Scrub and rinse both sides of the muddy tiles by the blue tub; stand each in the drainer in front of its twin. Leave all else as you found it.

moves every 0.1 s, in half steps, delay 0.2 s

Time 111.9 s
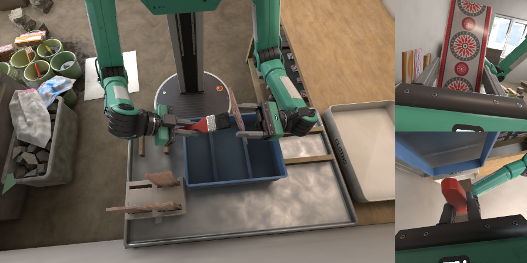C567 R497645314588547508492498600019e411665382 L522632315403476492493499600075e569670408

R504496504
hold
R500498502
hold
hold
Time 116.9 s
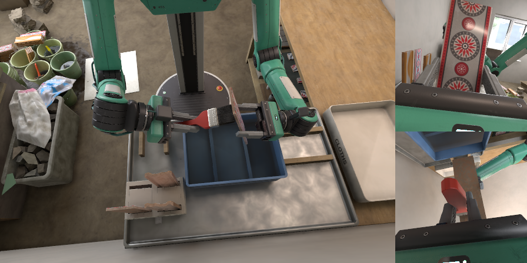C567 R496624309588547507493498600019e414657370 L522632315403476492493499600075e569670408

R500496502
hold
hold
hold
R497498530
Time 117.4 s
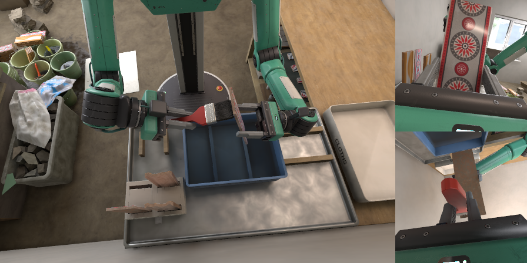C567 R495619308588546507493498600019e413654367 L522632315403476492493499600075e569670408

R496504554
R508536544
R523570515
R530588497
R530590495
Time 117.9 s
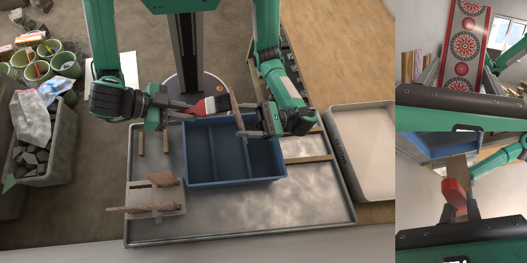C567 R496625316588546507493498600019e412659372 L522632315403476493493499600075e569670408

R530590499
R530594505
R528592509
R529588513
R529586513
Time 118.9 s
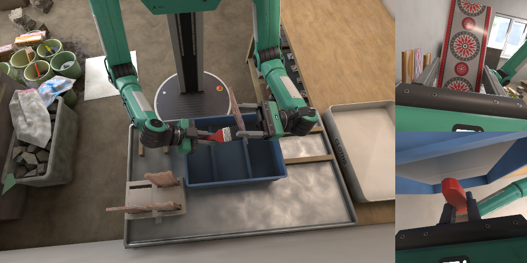C567 R511670313588546508492498600019e418669389 L522632315403477493493499600075e569670408

R468406507
R466402509
R468402505
R468400499e497478464
R470400495
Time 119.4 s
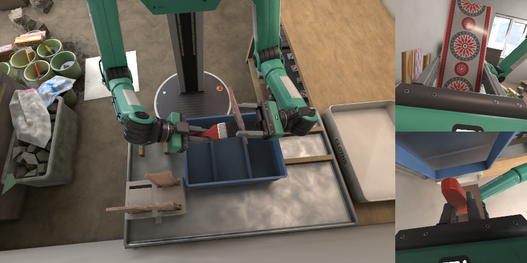C567 R504649311588547507493498600019e416665381 L522632315403476493493499600075e569670408

R470402495
R472404493
R472410499
R481442527
R490484550
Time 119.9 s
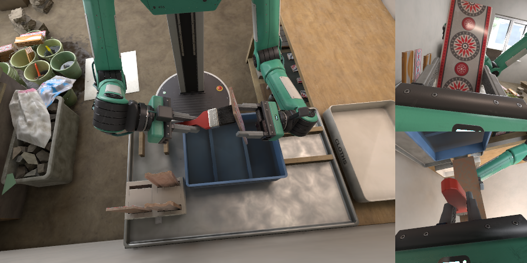C567 R496624309588547507493498600019e414657370 L522632315403476493493499600075e569670408

R508534540
R523570515
R528588499
R530592497
R530590501
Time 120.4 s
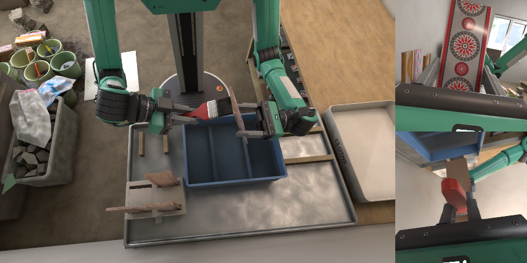C567 R497630315588546508493498600019e413660374 L522632315403476493493499600075e569670408

R530592505
R530590509
R528590511
R529590513
R526580511
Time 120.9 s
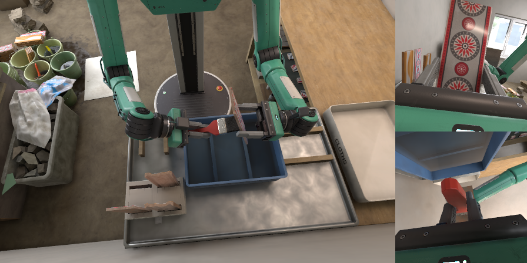C567 R506655316588546508492498600019e415667385 L523632315403477493493499600075e569670408

R516548509
hold
R500500502
hold
R500498496
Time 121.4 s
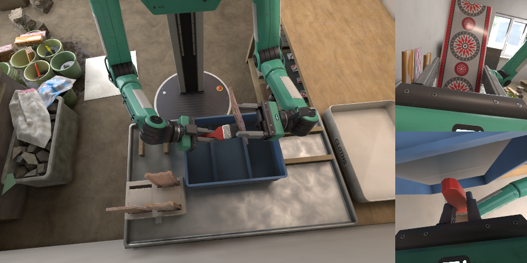C567 R510669317588546507493498600019e418670391 L523632315403477493493499600075e570670408

R501496472
R500490452
R489458464
R476426491
R468408507
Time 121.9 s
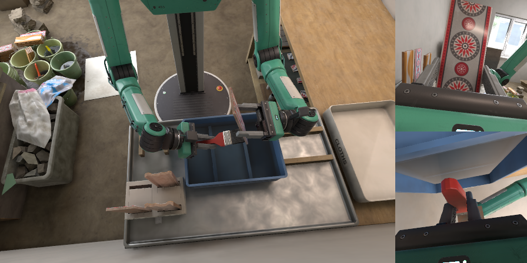C567 R510668311588546508492498600019e419668386 L522632315403477493493499600075e569670408

R468406511
R470404505
R470404499
R472406495
R472406493
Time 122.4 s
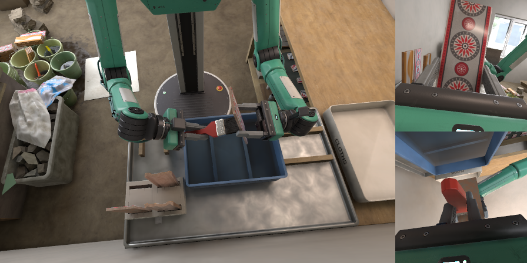C567 R503646311588547507493498600019e415664380 L522632315403476493493499600075e569670408

R472404491
R474414497e503470462
R483448525
R492488550
R508536540
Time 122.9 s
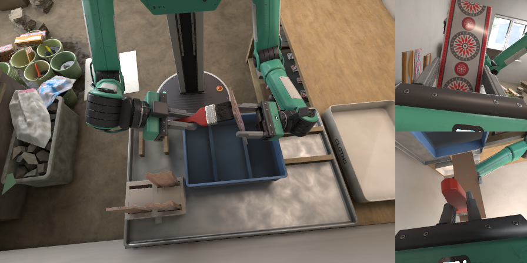C567 R495620309588547507493498600019e413655368 L522632315403476493493499600075e569670408

R523570515
R530588499
R530592495
R530592499
R530594505
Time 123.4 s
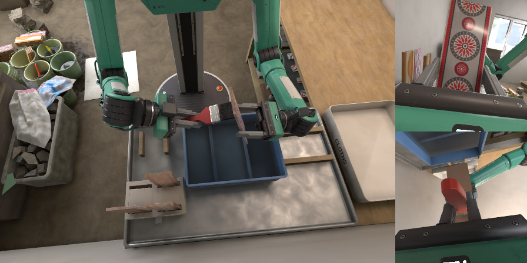C567 R499635315588546508492498600019e413662377 L522632315403476493493499600075e569670408

R528590511
R528588511
R529588513
R526582507
R517548479
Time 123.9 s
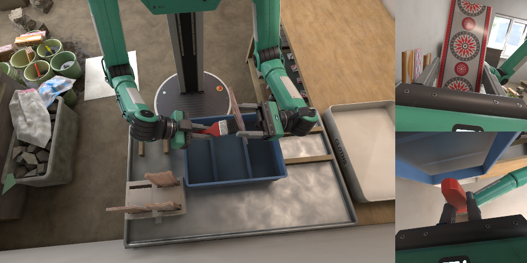C567 R507660316588546508493498600019e416668387 L522632315403477493493499600075e569670408

R506506454
R491460464
R476426491
R468408507
R468404509
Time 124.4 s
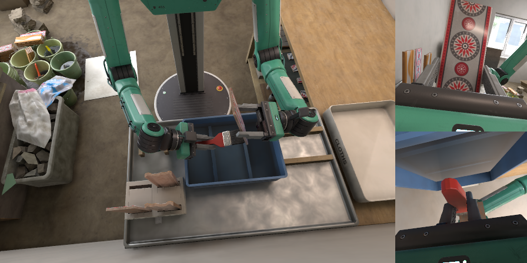C567 R509664310588547507493498600019e419667385 L523632315403477493493499600075e569670408

R468404505
R470402499
R470404495
R472406493
R472406491
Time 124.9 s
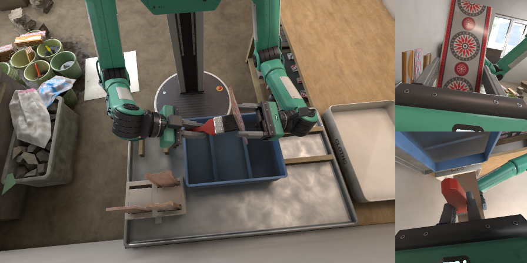C567 R500639310588547507493498600019e415662377 L522632315403476493493499600075e569670408

R474412493
R484446497
R496482500
hold
hold
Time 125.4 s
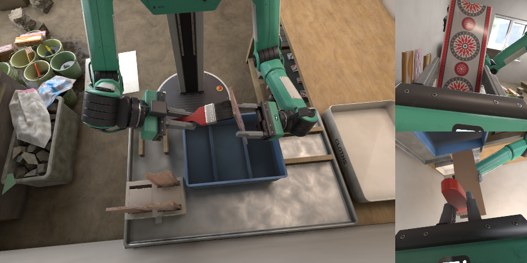C567 R495619308588547507493498600019e413654367 L522632315403476492493499600075e569670408

R486502503
R468508501
R444522500e473512517
R426538503500500504500e459516528 L498498502
R422556511498500510500 L500504502500500496500
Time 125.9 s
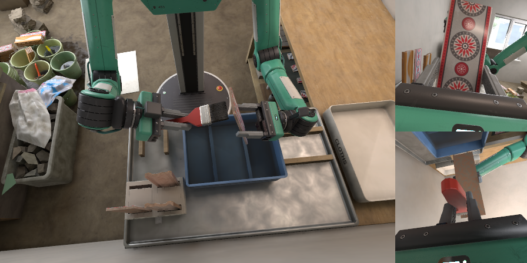C567 R490621308588546507493498600019e411655368 L522632315403476492493499600075e569670408

R427572521499500514500 L500512500502500488500
R433582525499500514500 L502524498501500478500
R437582527499500516500 L502536498503500470500
R437584527499500518500 L504544498503500466500
R437582527499498516500 L506544498503500464500
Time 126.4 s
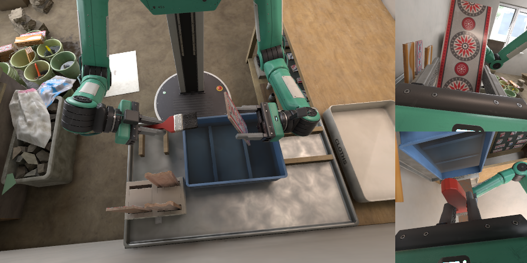C567 R470639312583555506493498600019e397660379 L523637314401488492493499600075e573669408

R435584527499498516500 L506544496503500464500
R437584525499500516500 L506544496503500464500
R445588522499500514500 L508546498504500462500
R459592520498500512500e480510547 L508546498503498462500
R479598515500500508500e498514540 L506548498503498464500
